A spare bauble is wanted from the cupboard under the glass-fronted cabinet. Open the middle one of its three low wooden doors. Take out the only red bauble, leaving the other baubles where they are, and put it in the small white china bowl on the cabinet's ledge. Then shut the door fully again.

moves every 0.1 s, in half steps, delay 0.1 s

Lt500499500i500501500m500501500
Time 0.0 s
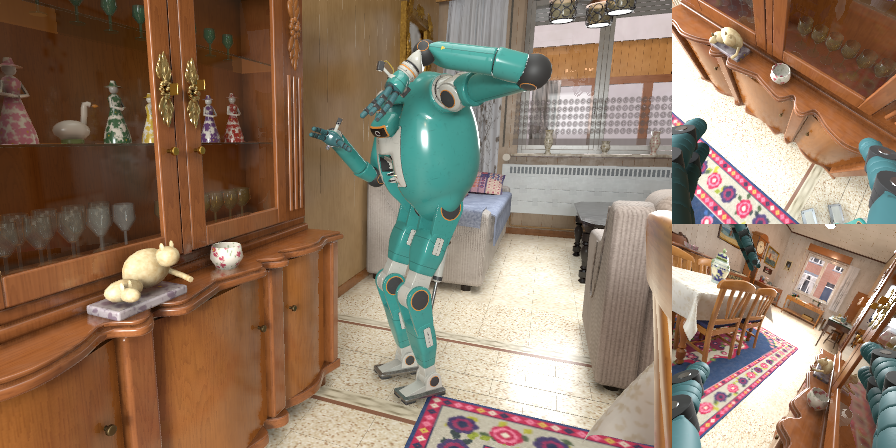C511 R497502670497507400410457499126t500425646i512574647m488574647e546542765 L526483591433574492483495598126t500575645i512426647m488426647e633456568

R503504500 L498504496503498503500t500491500i500509500m500509500
R507508504 L496508486511496506500t500488500i500512500m500512500
R516516505 L492516472520492511500t500489500i500511500m500511500
R523524506 L489528460529488518500t500491500i500511500m500511500
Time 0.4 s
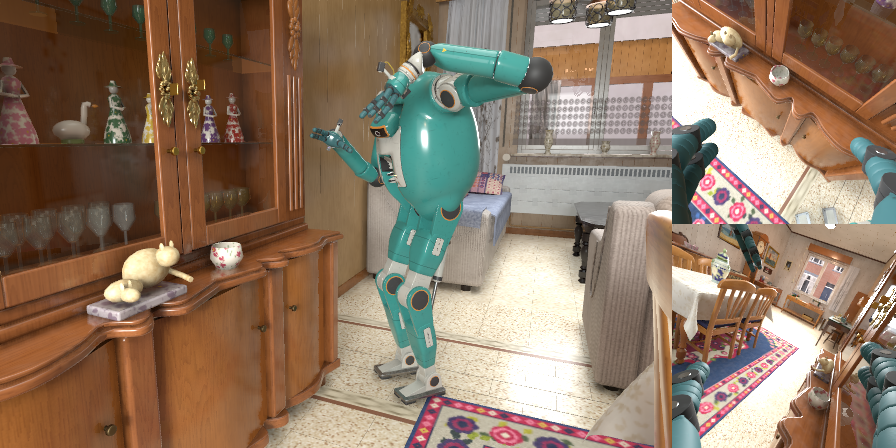C511 R499504671497507400410457499126t500425646i512574647m488574647e549542766 L525485588430571495480487597110t500564646i512437647m488437647e635461569

R532532508 L485540449538484526500t500493500i500511500m500511500
R538540510 L481552441543480533500t500494500i500511500m500511500
R541544513 L477562445545478537500t500494500i500511500m500511500
R541544513 L473568454544474538500t500494500i500511500m500511500
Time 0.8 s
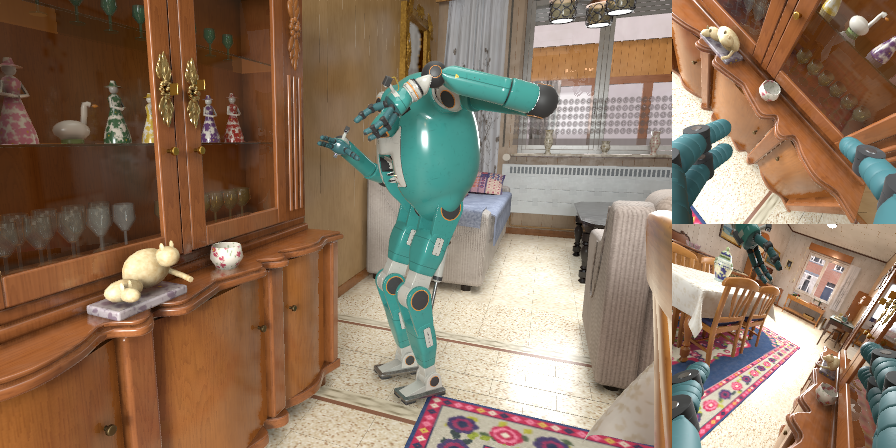C511 R506511673497507400410457499126t500425646i512574647m488574647e558542770 L521493578417556504475457587092t500557646i512448647m488448647e641475573

R543546514 L464572465542472537500t500493500i500511500m500511500
R543546514 L452576479543472533500t500492500i500512500m500512500
R541546513e563484518 L442578492545474527500t500491500i500511500m500511500
R541546513 L430576500549474519500t500491500i500505500m500505500
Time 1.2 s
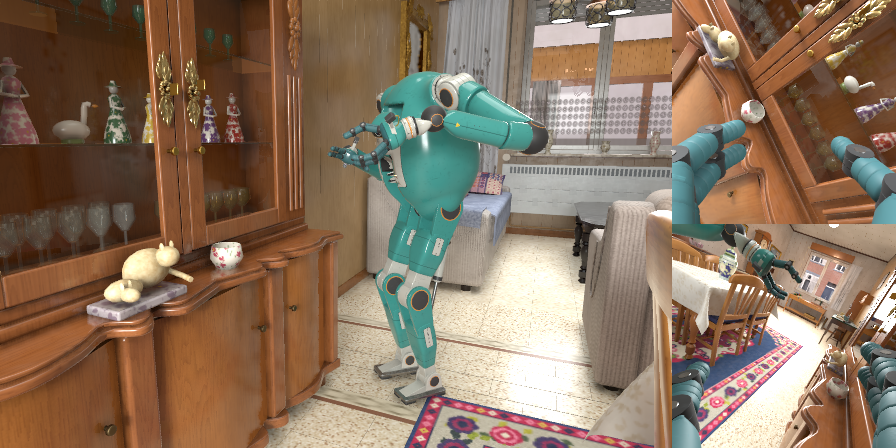C511 R516522676497507400410457500126t500425646i512574647m488574647e576539776 L510511572404529500476421557068t500548646i512462647m488462647e638506585

R542544511 L421570508551478513500t500491500i500505500m500505500
R544546513 L416566514555482506500t500491500
R543546514 L414558517557486500500t500498499i500503499m500503499
R543546514 L414552520558490496500t500489498i500510498m500510498
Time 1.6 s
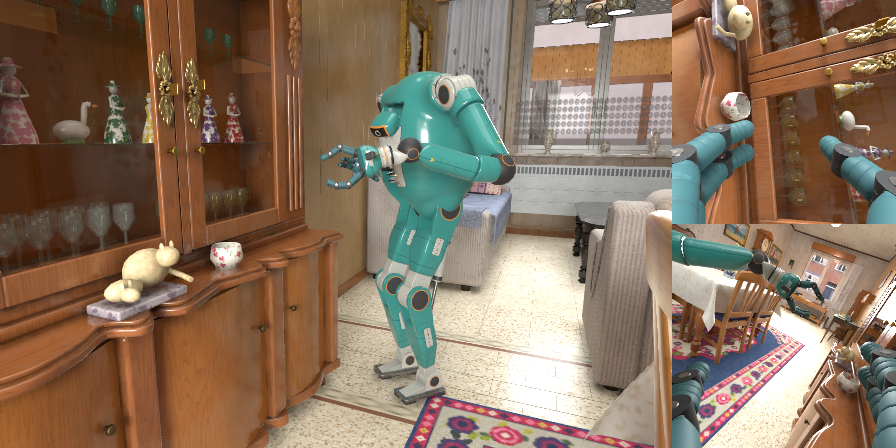C511 R525531679497507400410457500126t500425646i512574647m488574647e585536780 L494523574403524497476405522055t500539646i512466647m488466647e624523594

R540544512 L417548523556494491500t500498500i500502500m500502500e396548545
R535538511 L424540523553496492500t500489498i500507499m500507499e401538546
R528532510 L437532523546498491500t500501501i500495501m500495501e415526541
R522524508 L452520520535500492500e435514532
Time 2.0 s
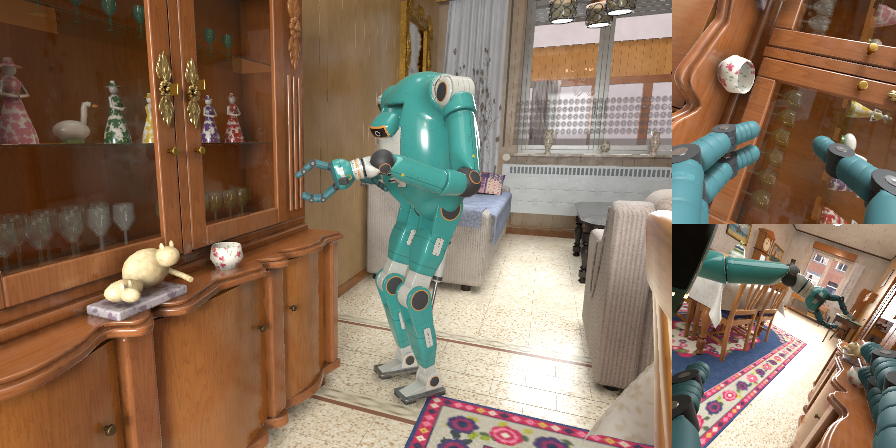C511 R533539681497507400410457500126t500425646i512574647m488574647e594531783 L477533579404529504471406481042t500532645i512472646m488472646e602533603

R515516504 L471514513522500495500e463506517
L489506504
hold
hold
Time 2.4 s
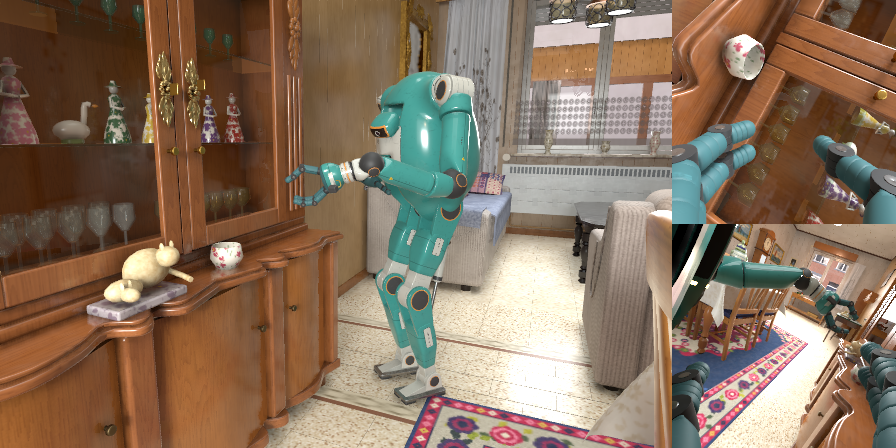C511 R535542682497507400410457500126t500425646i512574647m488574647e597529783 L471536581405531508468411468050t500534646i512467647m488467647e592535607

hold
R502502501501500498500 L500504500
R502510501e504500498 L503514500e503508500
R503518500501500498500e503502497 L503526500501500498500e503518500
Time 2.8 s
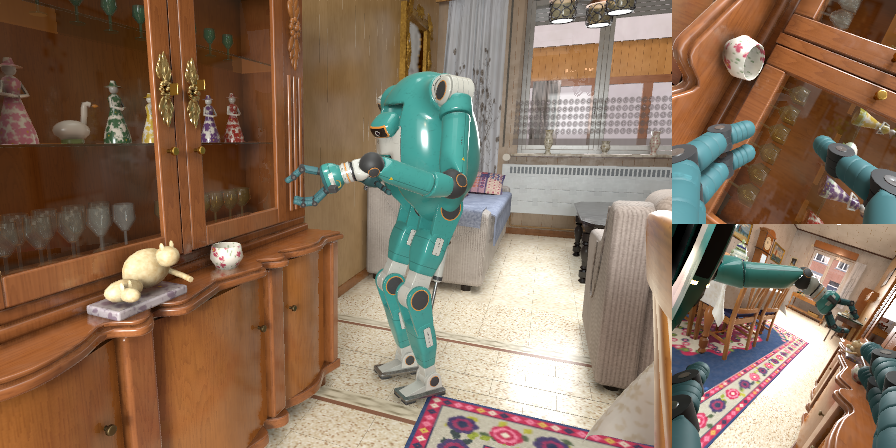C511 R536543682497507400410457499126t500425646i512574647m488574647e597529783 L472537581405531508468411468050t500534646i512467647m488467647e592536607

R503526500501500498500e501506498 L503534500e503528497
R502530501e498512499 L500532500500500500500e501534496
R500536500500500500500e497518500 L500538500e502542494
R500542500500500500500e496524499 L500540500500500500500e502548494
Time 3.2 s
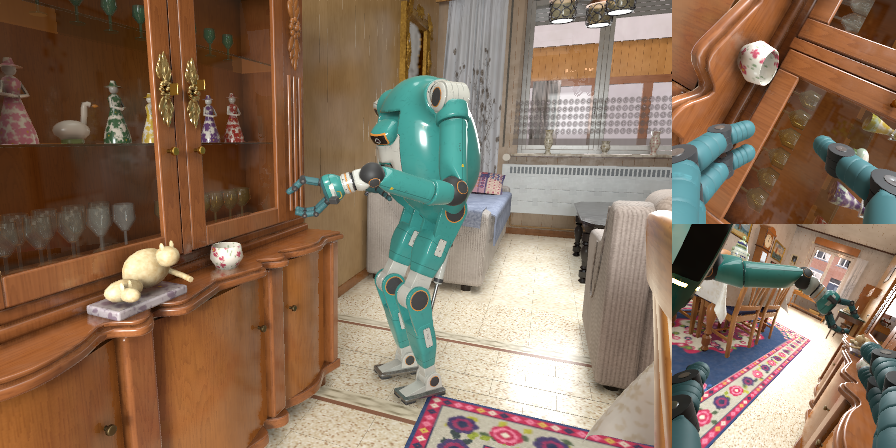C511 R536549682498508400409458499126t500425646i512574647m488574647e597530783 L472545581406533508467412468050t500534646i512467647m488467647e593541607

R500548500e497528497 L500546500e501550496
R500548500e497530497 L498546499e500550497
R500542500e497532497 L498540499e501548496
R498540499e498532499 L500536500e501546496
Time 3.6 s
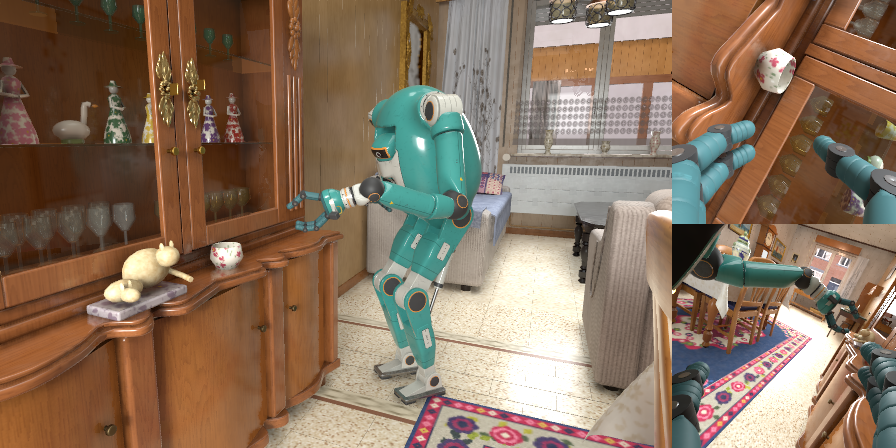C511 R536560682498508400409459499126t500425646i512574647m488574647e597536783 L472556581406533508466412467050t500534646i512467647m488467647e593551606

R498540499e498532499 L499536502e501544496
R500536500e498532499 L500534500e501544496
R500536500e500534500 L498534499e501544496
R498540499e498536499 L498536499e500544497
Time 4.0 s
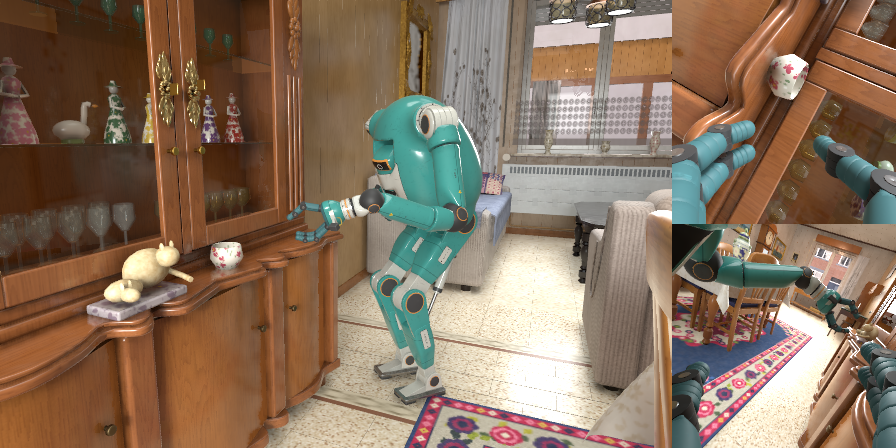C511 R536570682497508400409458499126t500425646i512574647m488574647e596545782 L472565581406533508466412468050t500534646i512467647m488467647e593564605

R498538499e498534499 L499536502e500542497
R500536500499500502500e500532500 L499534502499500502500e503540497
R500540500e498534499 L500538500e501540498
R500540500e498534499 L500538500e501540498
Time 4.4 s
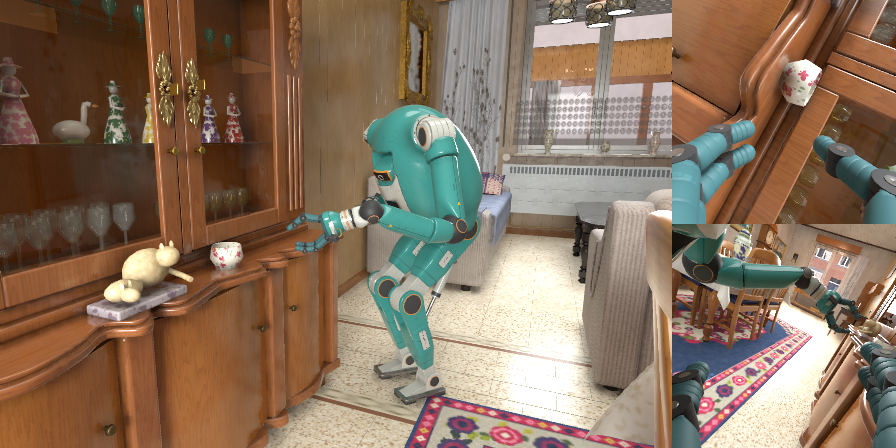C511 R536578682497508400409458499126t500425646i512574647m488574647e596553782 L472573581406532508467411468050t500534646i512467647m488467647e593573604

R500538500e498534499 L500536500e501540498
R500536500e498534499 L498536499e500540497
R498540499e498534499 L498540499e500540500
R498540499e498534499 L500540500e500538500
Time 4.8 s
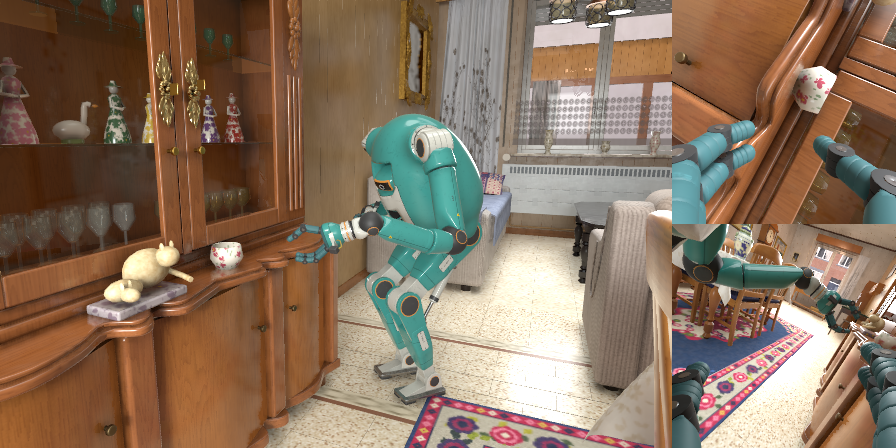C511 R536586682497508400409458499126t500425646i512574647m488574647e595559782 L472580581406532508467411468050t500534646i512467647m488467647e593579604

R500538500e498532499 L500538500e501538498
R500540500e498534499 L500540500e501538498
R500540500e498534499 L500538500e501538498
R500542500e498534499 L498540499e500538500
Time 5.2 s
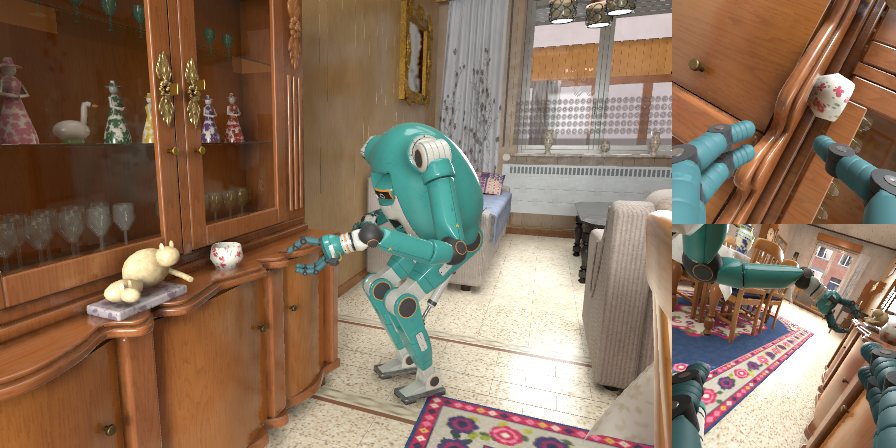C511 R536596682497508400409458499126t500425646i512574647m488574647e595568782 L472590581406532508467411468050t500534646i512467647m488467647e594590604

R500540500e498532499 L498540499e500538500
R499540502e498532499 L500540500e502538501
R499538502e497532500 L500538500e503538500
R498540499e497532500 L500538500e501538498
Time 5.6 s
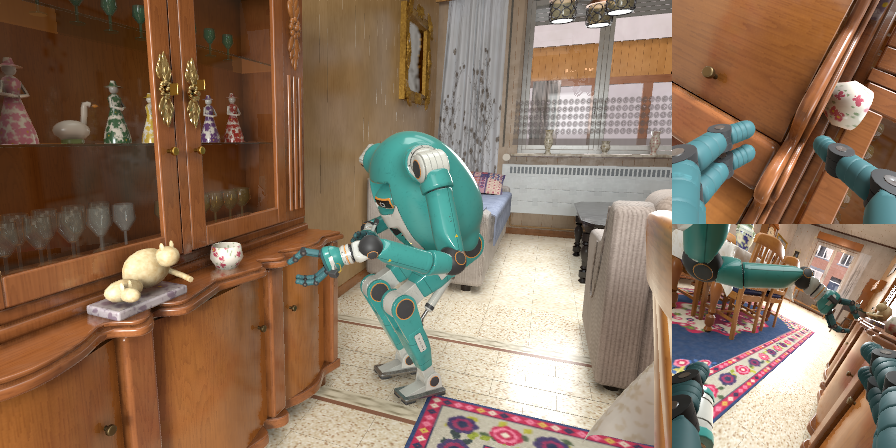C511 R536603682497508400409458499126t500425646i512574647m488574647e595573781 L472598581406532508467411468050t500534646i512467647m488467647e594596603

R498540499e497532497 L498538499e501538498
R500542500e497532497 L500540500e500538500
R500538500e498530499 L500538500e501538498
R500538500e498530499 L499538502e501540498
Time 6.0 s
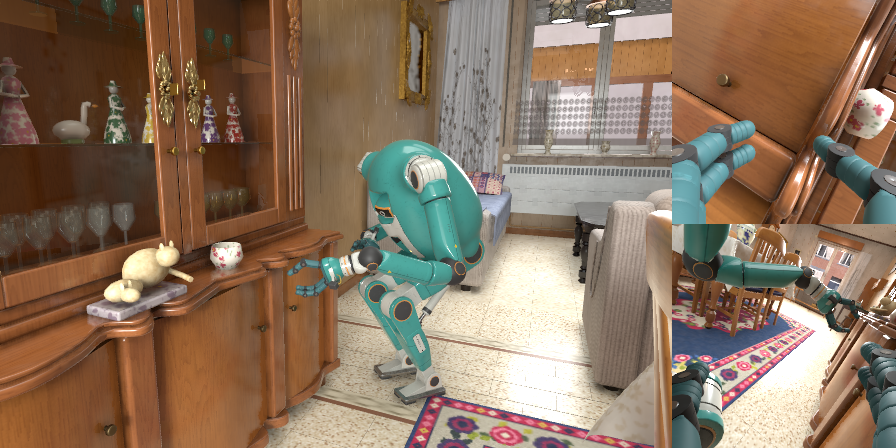C511 R536613682497508400409458499126t500425646i512574647m488574647e594582781 L472607581406532508467411468050t500534646i512467647m488467647e594607603

R500540500e498532499 L500540500e501542498
R500540500e497534500 L500540500e501542498
R500540500e496532499 L500538500500500503500e501542498
R500536500499500502500e498532499 L498536499e501542498
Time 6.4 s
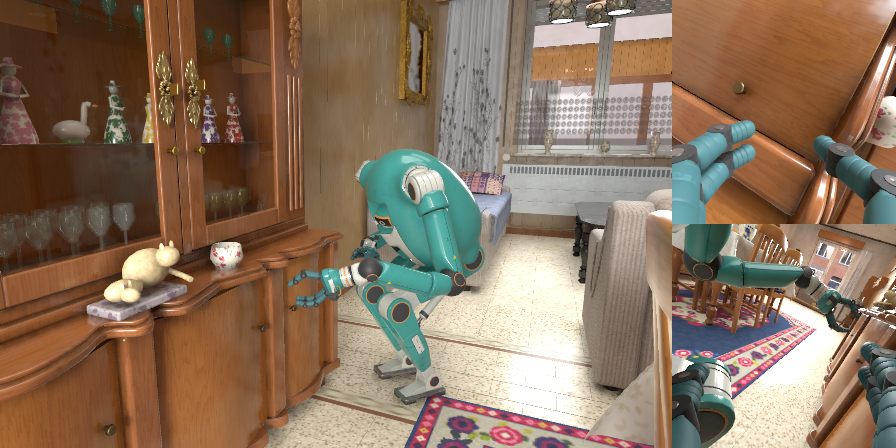C511 R536621682497508400409458499126t500425646i512574647m488574647e593588781 L472615581406532508467411468050t500534646i512467647m488467647e594614603

R498528499e500528500 L500530500e498542496
R500522500e500522500 L500520500e498534496
R500516500e500514500 L500512500e500522497
R500508500 Le500508497
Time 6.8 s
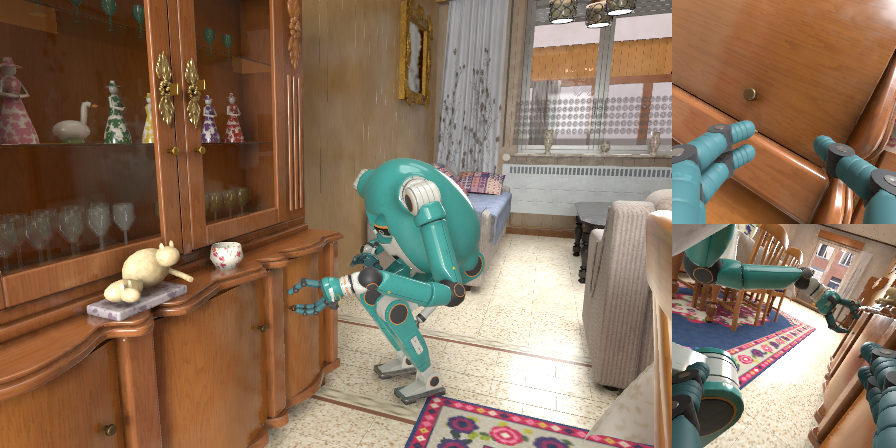C511 R535627682497507400410457499126t500425646i512574647m488574647e593594781 L472621581405531508468411468050t500534646i512467647m488467647e594622602

hold
hold
R500502500502500501500
hold
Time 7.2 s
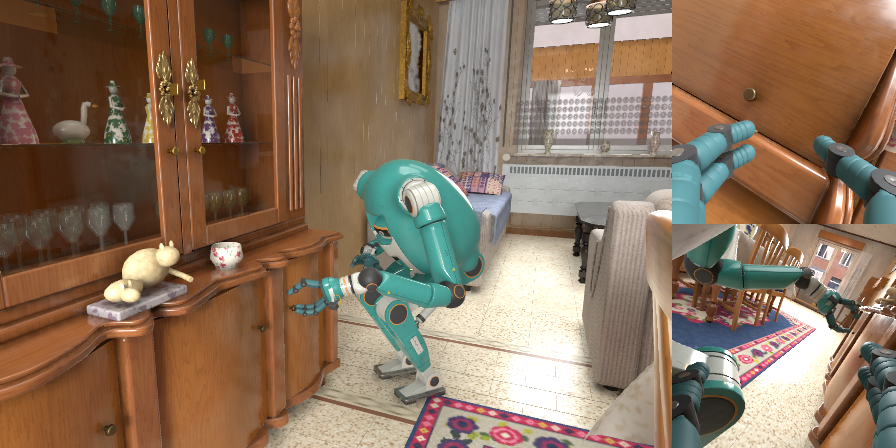C511 R535627682497508400410457499126t500425646i512574647m488574647e593595781 L472621581405531508468411468050t500534646i512467647m488467647e593623602

R500500500500500500500 Lt500499500i500501500m500501500
L494508501t500494500i500505500m500505500e491508511
R500502500 L487518503e479516526
L475532503t500494500i500505500m500505500e460524542
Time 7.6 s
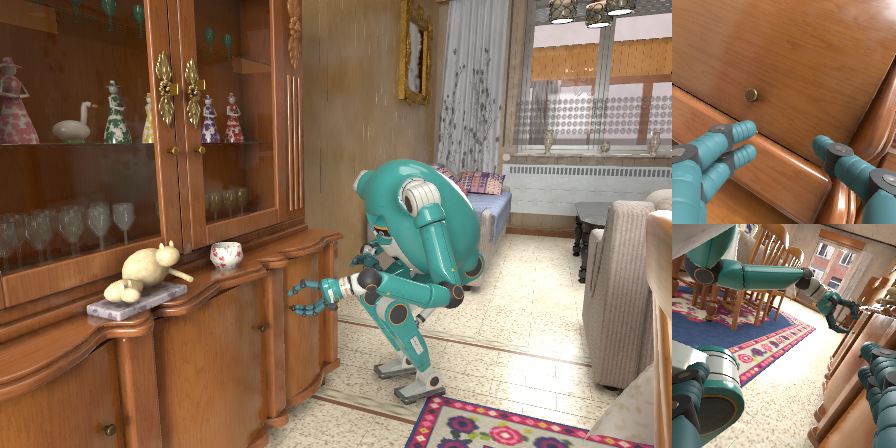C511 R535627682497508400410457499126t500425646i512574647m488574647e593595781 L470622581405531508468411468043t500530646i512470647m488470647e591625604

L462550502t500496499e449524546
L451562504t500489497i500509498m500509498e449518531
L444568506t500495499i500503499m500503499e455510515
L444564506t500501500i500501500m500501500
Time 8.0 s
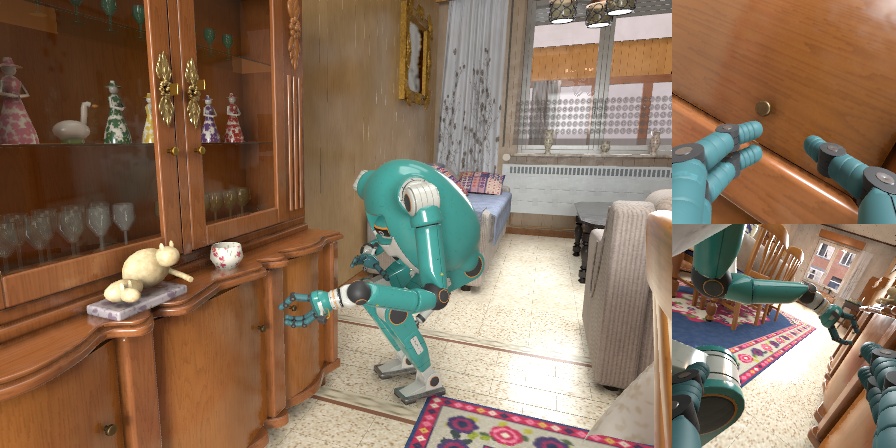C511 R535627682497508400410457499126t500425646i512574647m488574647e593595781 L460635582405531508468411468028t500522644i512477646m488477646e580629611

L445554504498498499500i500497501m500497501
L448542504
L455528505
L465516502
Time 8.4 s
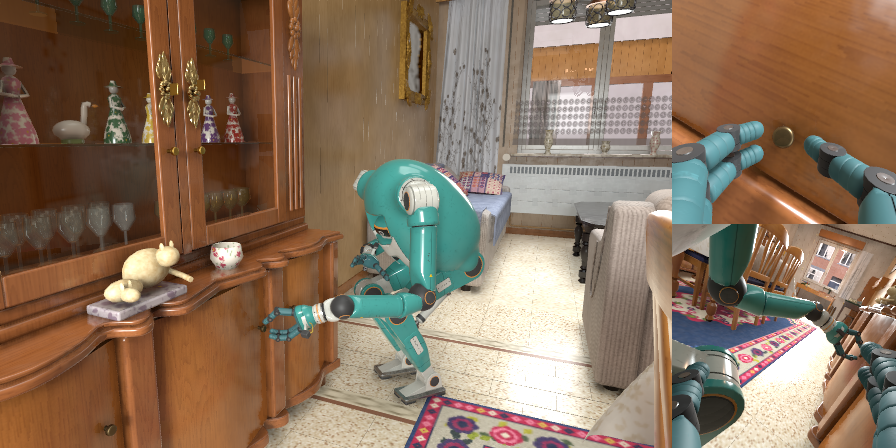C511 R535627682497508400410457499126t500425646i512574647m488574647e593595781 L448644583405531507468411468035t500526645i512474647m488474647e570629611

L476510501
L486506501
L494502501
hold
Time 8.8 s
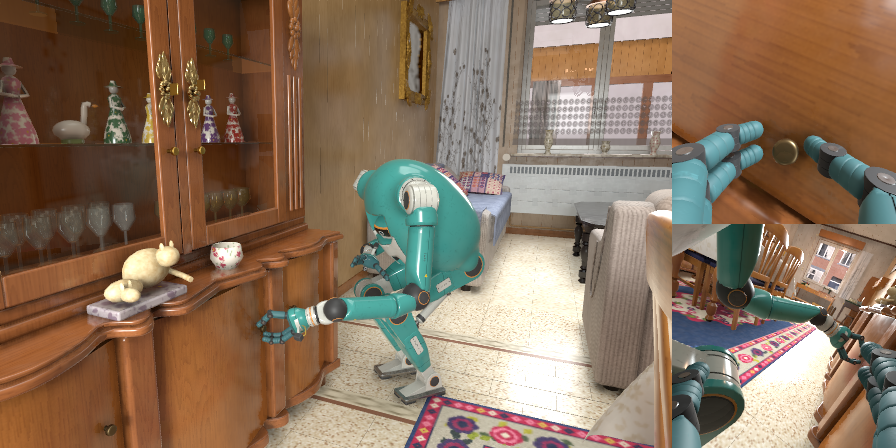C511 R535627682497508400410457499126t500425646i512574647m488574647e593595781 L445645583405531507469411468035t500526645i512474647m488474647e567629611

Lt500502501
Li500501500m500501500
Lt500497501i500505500m500505500
hold
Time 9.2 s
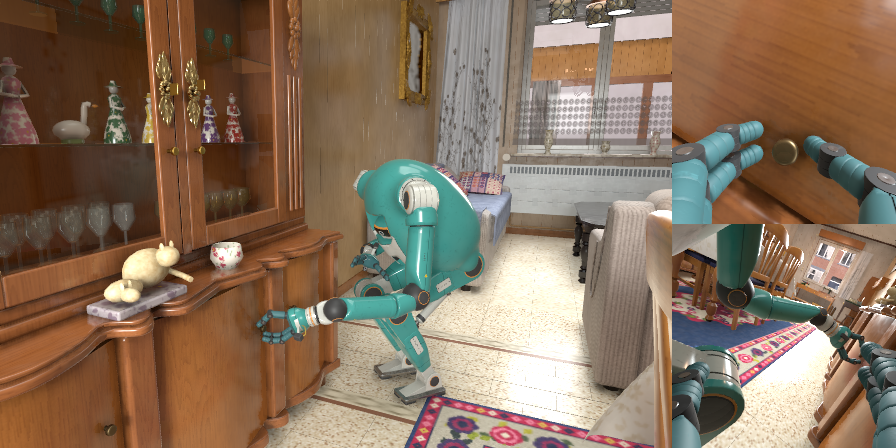C511 R535627682497507400410457499126t500425646i512574647m488574647e593595781 L445645583405531507469410468034t500526644i512474647m488474647e567629611

Li500505500m500505500
Lt500496501i500505500m500505500
Lt500496501i500505500m500505500
Lt500496500i500505500m500505500
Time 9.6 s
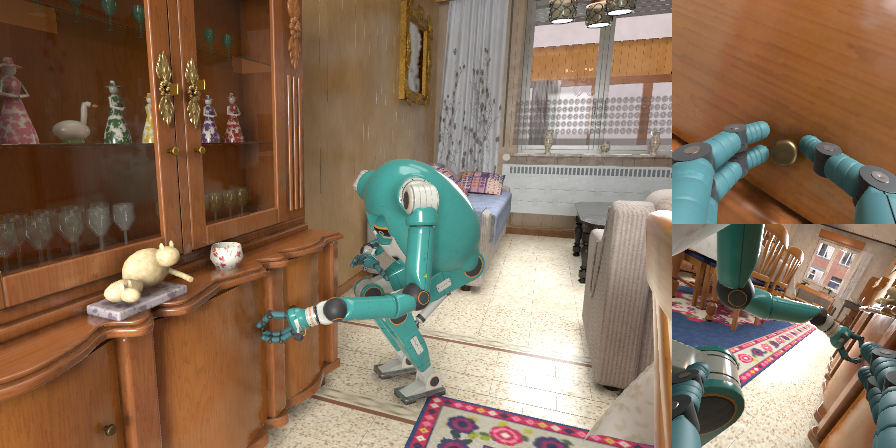C511 R535627682497508400410457499126t500425646i512574647m488574647e593595781 L445645582405531507469410468022t500521645i512481647m488481647e567629611

Lt500495500i500505500m500505500
Lt500495500i500505500m500505500
Lt500501500i500505500m500505500
R500500500 Li500505500m500505500
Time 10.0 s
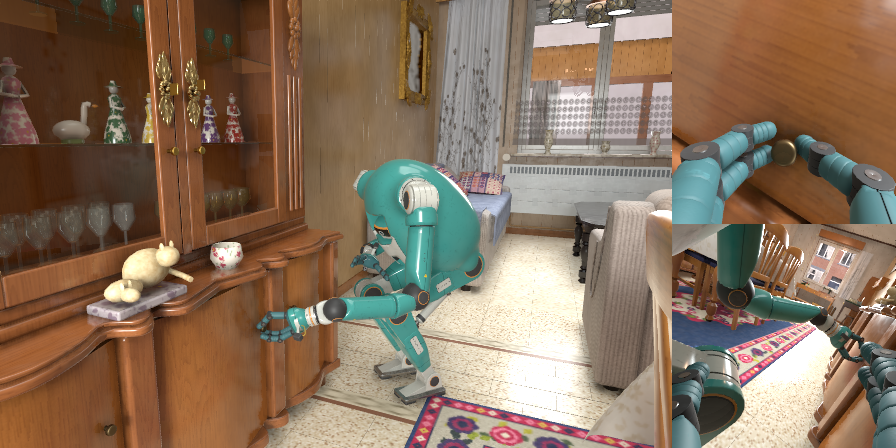C511 R535627682497507400410457499126t500425646i512574647m488574647e593595781 L445645582405531507469410468015t500517646i512486647m488485647e567629611

Lt500502500i500505500m500500499
Li500505500
Li500505500
Li500505500m500499500
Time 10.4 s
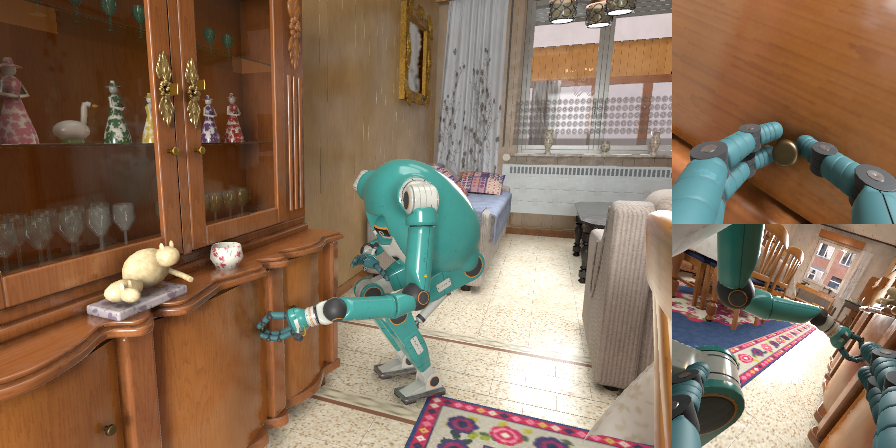C511 R535627682497508400410457499126t500425646i512574647m488574647e593594781 L445646583405531507468411468013t500519645i512492647m488486646e567629611

Lt500494499i500504498m500505499
Lt500484494i500510494m500513495
Lt500475488i500516490m500520491
Lt500476488m500520491
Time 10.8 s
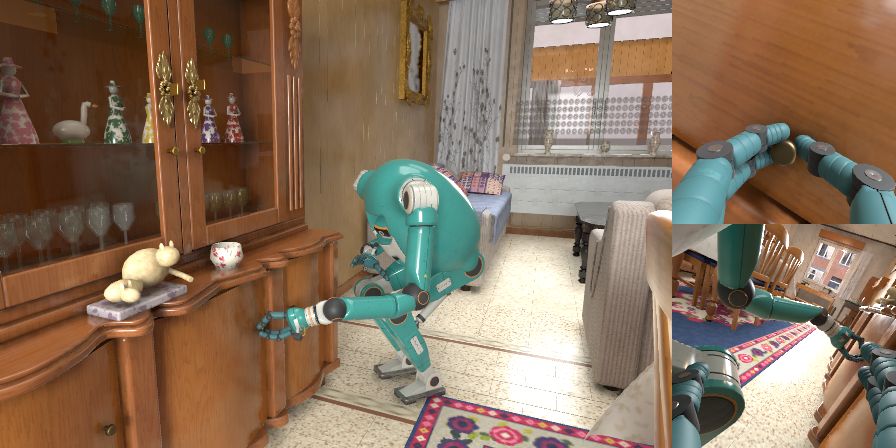C511 R535627682497508400410457499126t500425646i512574647m488574647e593594781 L445645583405531507469411468006t500516644i512498644m488488646e567629611

Lt500477488i500511495m500521490
Lt500479489i500507497
Li500506498m500521490
hold
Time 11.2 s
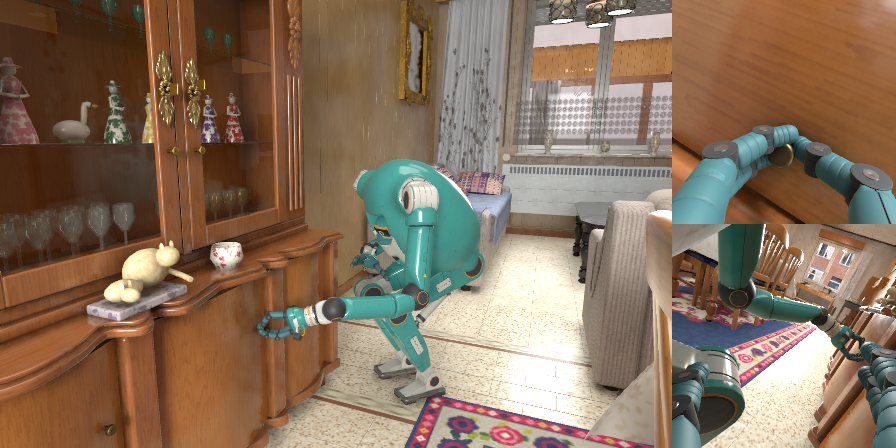C511 R535627682497508400410457499126t500425646i512574647m488574647e593594781 L444645582405530507469410468000t500513643i512503642m488489646e567629611

Li500505498
L507506501
L514506499
L525506492498502499500
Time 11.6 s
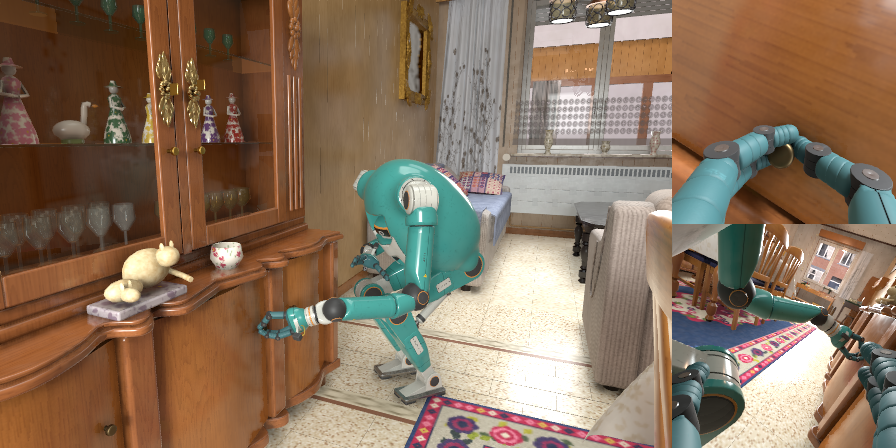C511 R535627682497508400410457499126t500425646i512574647m488574647e593595781 L445645582405530507469410468000t500513643i512504642m488489646e567629611

L538506485
L551506475497502497500i500504498m500522489
L558506467497502497500
L564504459495502496500
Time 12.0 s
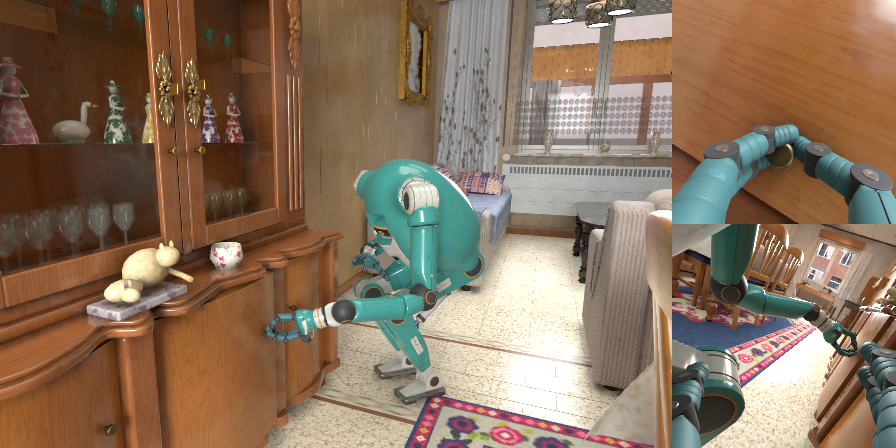C511 R535627682497507400410457499126t500425646i512574647m488574647e593595781 L453645577405531507468410471000t500513643i512504642m488489645e573629609

L570504452494502498500
L574504444494502498500i500503498m500520491
L573502439494502495500
L570502436494500495500
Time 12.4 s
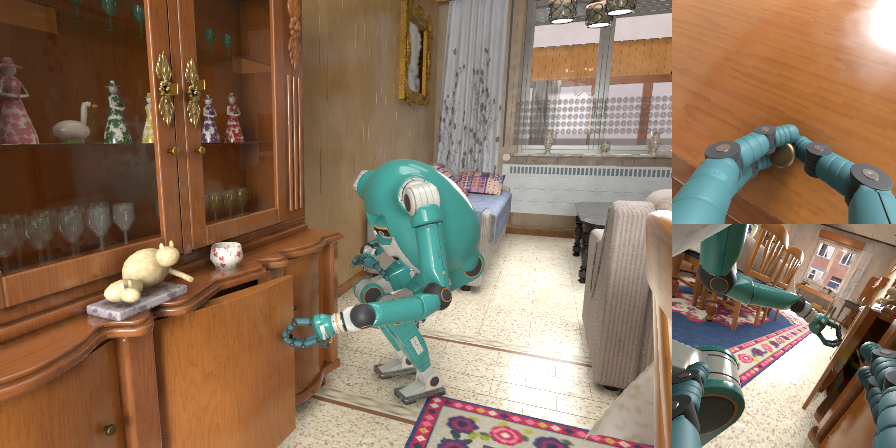C511 R535627682497507400410457499126t500425646i512574647m488574647e593595781 L469645565406534509465409477000t500514644i512504643m488490644e586625601

L567502431494500495500
L565500427494500495500
L563500423492500494500
L556500422494500492500
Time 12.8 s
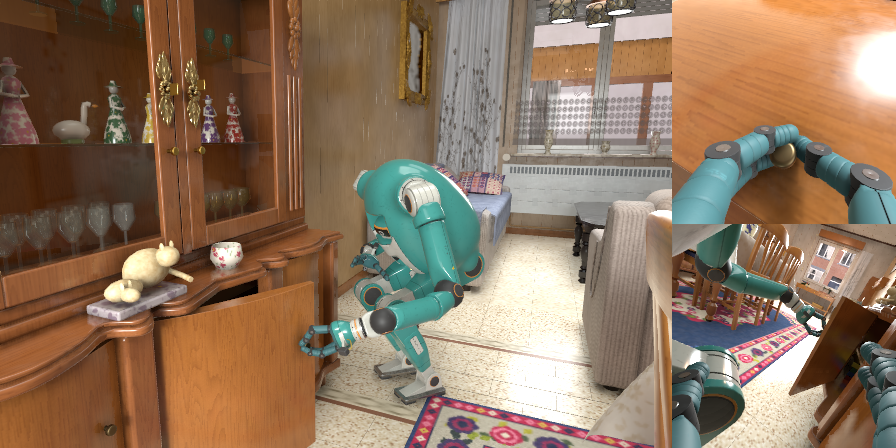C511 R535627682497508400410457499126t500425646i512574647m488574647e593595781 L483646549408539509460410483000t500514644i512504643m488490644e591620594

L552498421494502492500t500477487i500503498m500518492
L549498418494502492500
L545498416492502491500
L541498415493502489500t500477488m500520491
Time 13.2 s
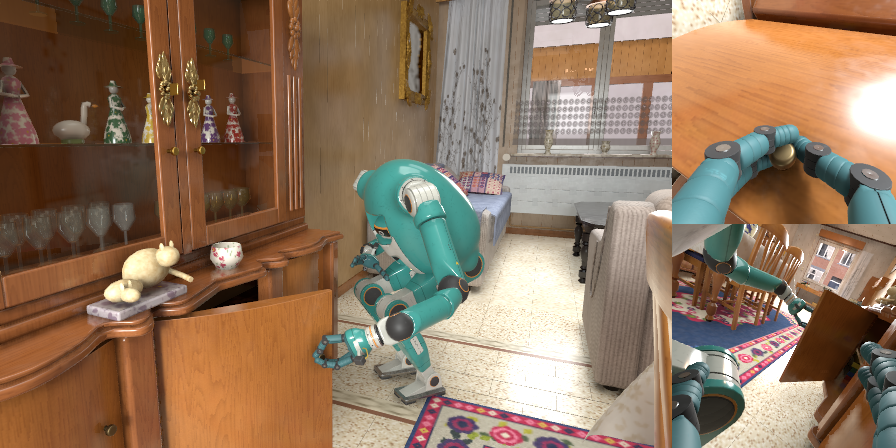C511 R535627682497508400410457499126t500425646i512574647m488574647e593594781 L492646532411545510454412488000t500513644i512504642m488490644e591613584

L537498414493502489500
L531498417492502488500i500509494
L528498422493502487500
L526498431494502488500m500522490
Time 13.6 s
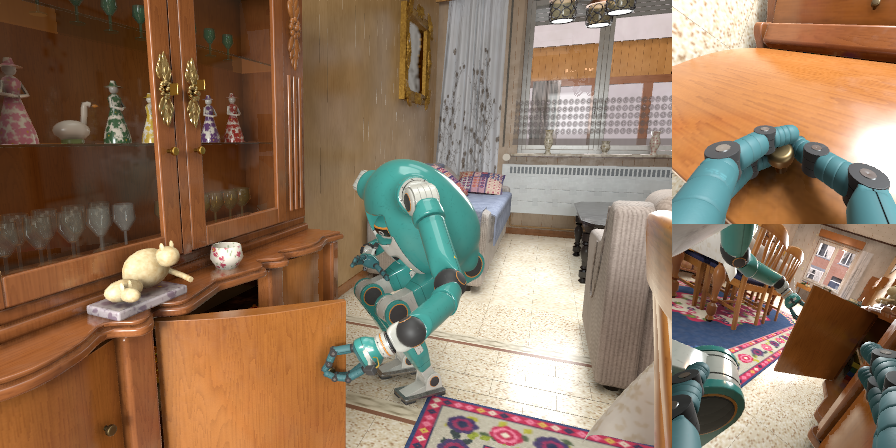C511 R535627682497508400410457499126t500425646i512574647m488574647e593594781 L497646516415552509448415493000t500512643i512505642m488490645e586607575

L522498438495502491500
L519498448495502491500
L517498460496500492500
L516498474498500493500
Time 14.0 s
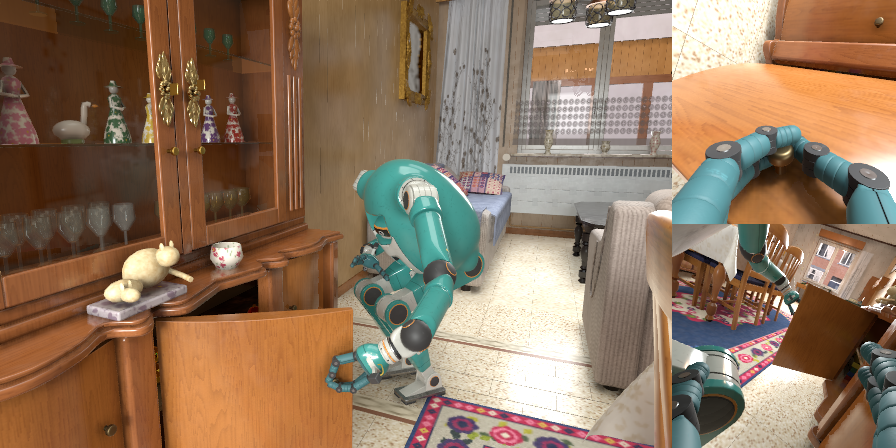C511 R535627682497508400410457499126t500425646i512574647m488574647e593594781 L500646503419557509442418497000t500512644i512506641m488491646e574596565

hold
hold
Li500508496
Lt500489495i500504498m500510495
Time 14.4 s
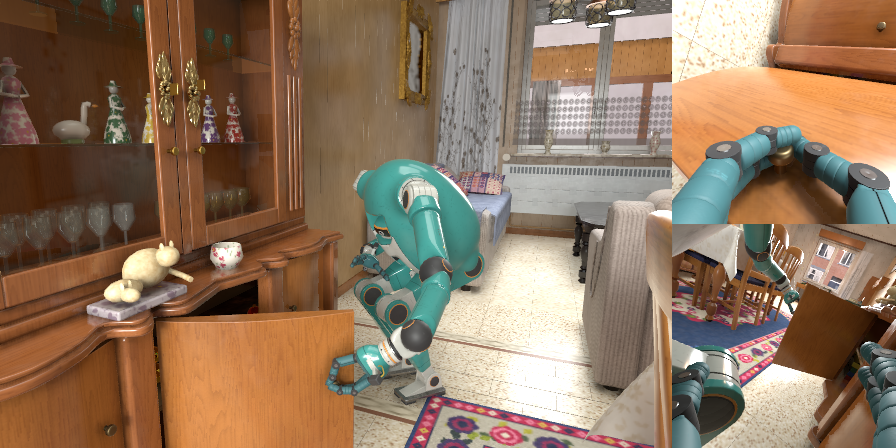C511 R535627682497508400410457499126t500425646i512574647m488574647e593594781 L500646501419558509441419498000t500512644i512506641m488491646e573594564

Lt500501500i500499500m500500501
Lt500502500i500498500m500498500
Lt500502500i500497500m500497500
Lt500502499i500495500m500497499
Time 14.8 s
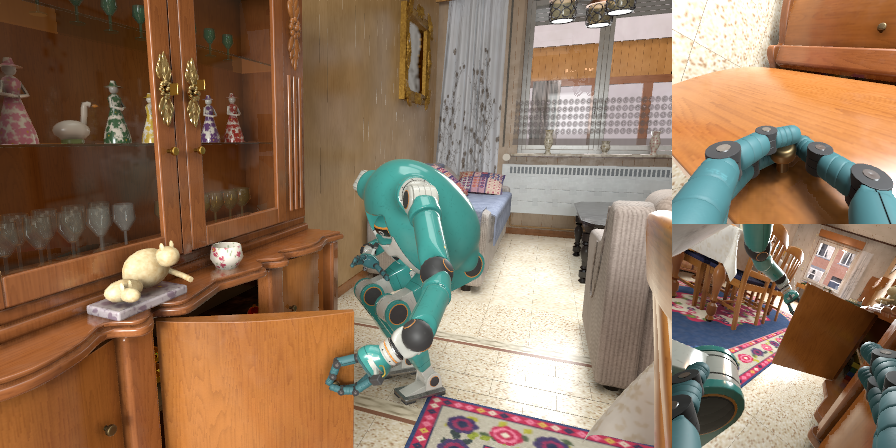C511 R535627682497508400410457499126t500425646i512574647m488574647e593594781 L501646501420559509441419498003t500517645i512505641m488488647e573594564

Lt500507499i500483502m500491499
Lt500518500i500465504m500480499
Lt500521500i500468505
Lt500512501i500478504m500488501
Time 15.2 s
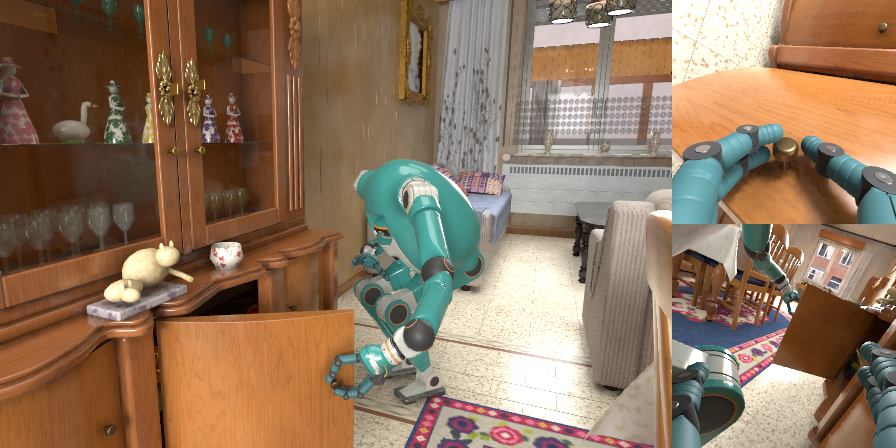C511 R535627682497508400410457499126t500425646i512574647m488574647e593595781 L502646501420559509441420498030t500527645i512484644m488477646e574594564

Lt500501501
L503496497t500495501i500498501m500500501
L509490495m500501500
L524482486499500502500t500498500
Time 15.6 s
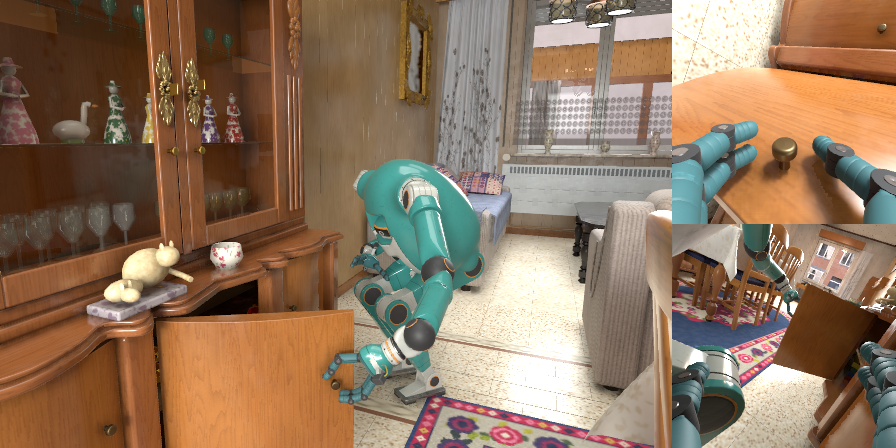C511 R535627682497508400410457499126t500425646i512574647m488574647e593595781 L502645501420559509441420498046t500533646i512470647m488469647e574594564

L543474479495502503500
L561468472491504505500
L574464470486506504500
L579466482482508506500
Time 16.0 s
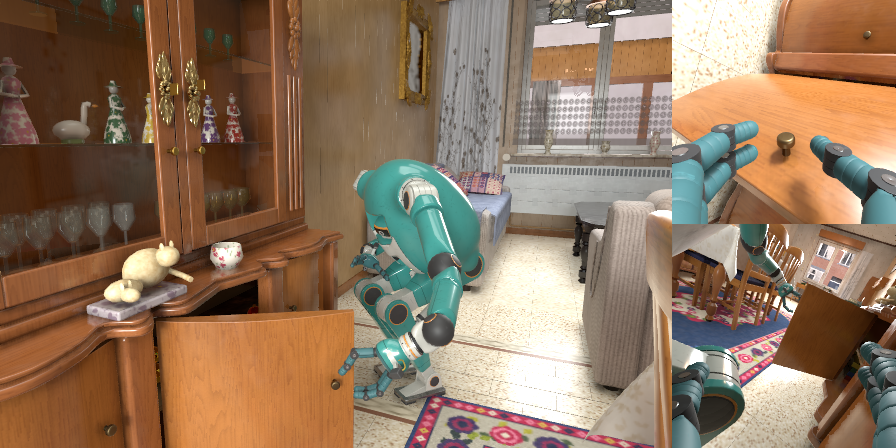C511 R535627682497508400410457499126t500425646i512574647m488574647e593594781 L515638495418557507443418505045t500532646i512470647m488469647e580590562

L581468502478510508500
L570478534475514508500
L552484563474516510500
L530492584475516508500
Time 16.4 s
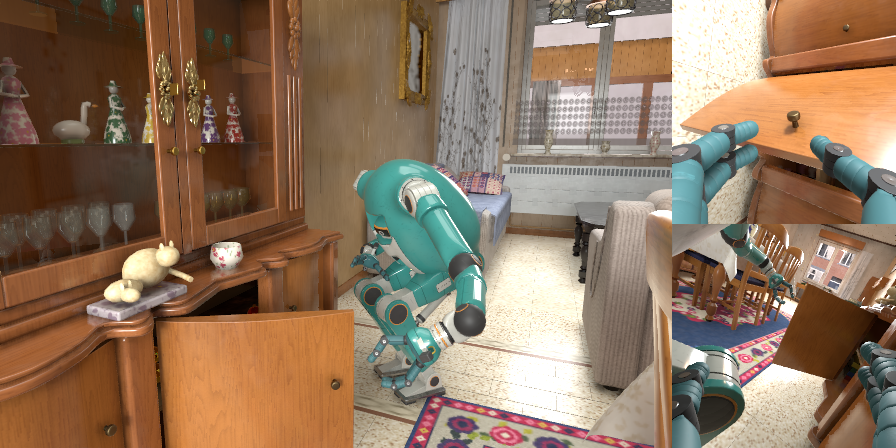C511 R535627682497507400410457499126t500425646i512574647m488574647e593595781 L530632501416553505449418525045t500532646i512470647m488469647e599595570

L507496596477518507500
L486500600479518506500
L469502598479518506500
L453504593479518506500
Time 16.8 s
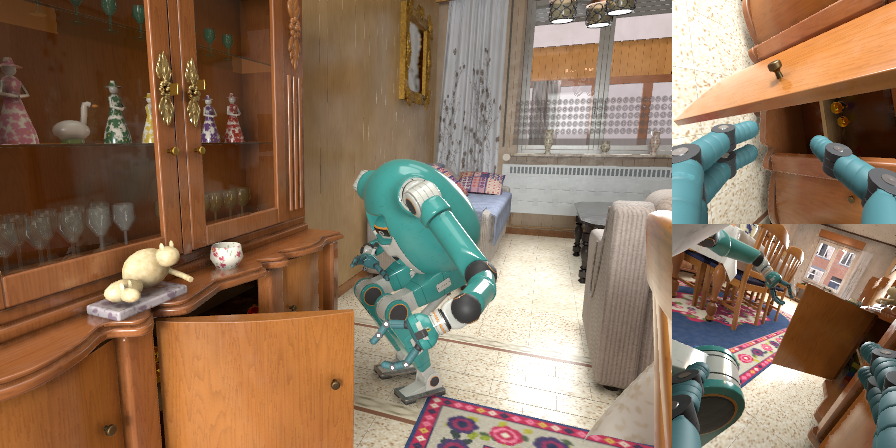C511 R535627682497507400410457499126t500425646i512574647m488574647e593595781 L529632520414551506456421543045t500532646i512470647m488469647e610602581

L442506587479518506500
L431508578478520505500
L423508569475522505500
L419508561474524507500
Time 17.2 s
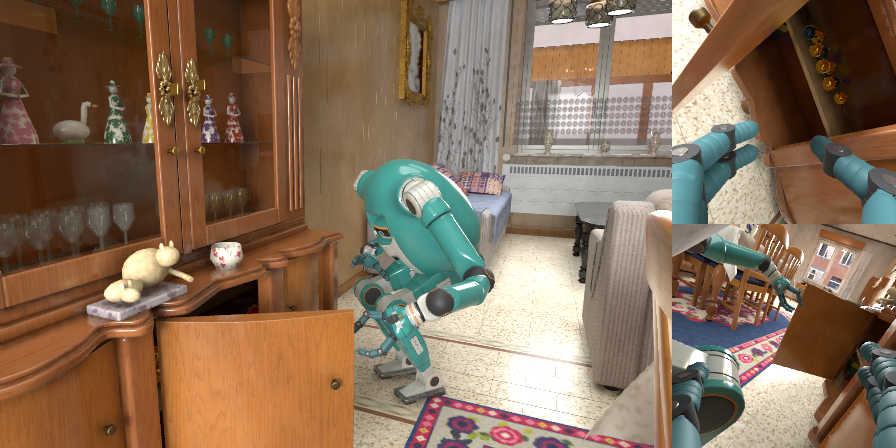C511 R535627682497508400410457499126t500425646i512574647m488574647e593594781 L514633540413549510468430564045t500532646i512470647m488469647e611610591

L419508552474524507500
L418506544474524507500
L417506538474524510500
L417506533474524510500
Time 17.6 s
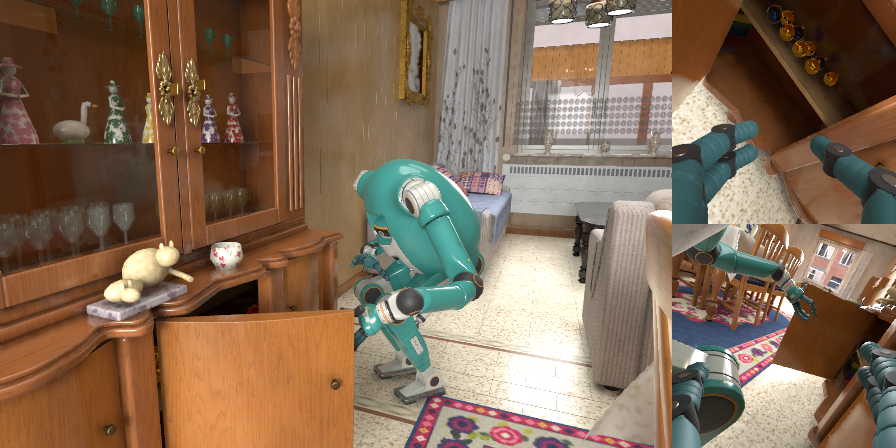C511 R535627682497508400410457499126t500425646i512574647m488574647e593594781 L497634549413547516483442580045t500532646i512470647m488469647e604613590

L418508528474524510500
L417506525474524510500
L419508524474522510500
L417508523476522511500
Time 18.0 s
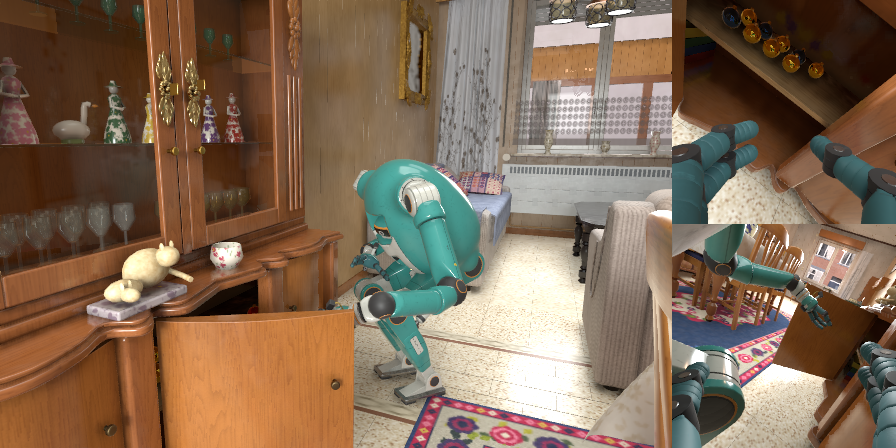C511 R535627682497508400410457499126t500425646i512574647m488574647e593594781 L479636556413544523503459591045t500532646i512470647m488469647e590616587

L417506523476522511500
L417506523474522513500
L417506520474522513500
L418506518476522514500
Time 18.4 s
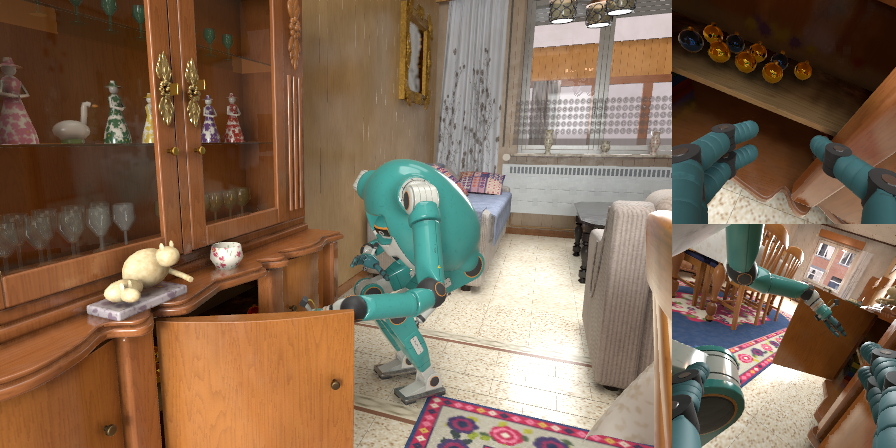C511 R535627682497508400410457499126t500425646i512574647m488574647e593594781 L460637561414541530523478595045t500532646i512470647m488469647e574617585

L421506518476522514500
L431506516480518512500
L444504511484514510500
L465504508489508507500
